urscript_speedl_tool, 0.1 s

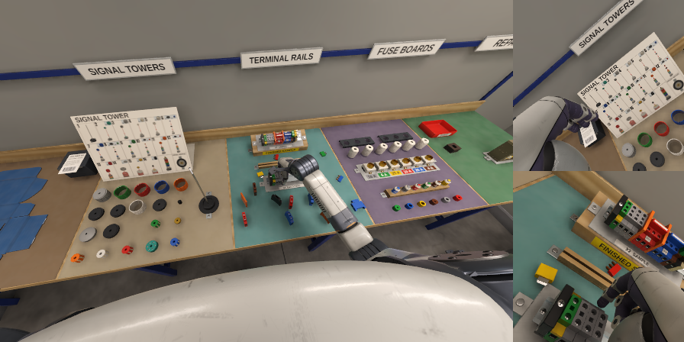R 113 651 439, -8 100 -1, -16 0 99, 40, tips 15 9 124, 15 84 125, 6 43 69, -10 40 60, -22 40 54. L -549 181 177, 0 100 0, 15 0 -99, 96, tips 15 12 123, 21 -106 124, 4 -106 125, -13 -107 122, -28 -104 102. Base. Head -9 54. Camera 703, 0 81 58, 100 0 0

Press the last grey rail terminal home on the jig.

speedl(in_tool([0.004, 0.003, -0.038, 0.00, 0.00, 0.00]), a=5) # right
rq_move(150) # right
set_thumb([0.000, 0.000, 0.000]) # right
set_index([0.000, 0.000, 0.000]) # right
set_middle([0.000, -0.005, 0.019]) # right
set_ring([0.001, -0.020, 0.001]) # right
set_little([0.002, 0.012, 0.025]) # right
speedl(in_tool([0.000, 0.000, 0.000, 0.00, 0.00, 0.00]), a=5) # left
rq_move(0) # left
set_thumb([0.000, 0.000, 0.000]) # left
set_index([0.000, 0.000, 0.000]) # left
set_middle([0.000, 0.000, 0.000]) # left
set_ring([0.000, 0.000, 0.000]) # left
set_little([0.000, 0.000, 0.000]) # left
set_base([0.000, 0.000, 0.00])
set_head([0.00, 0.00])
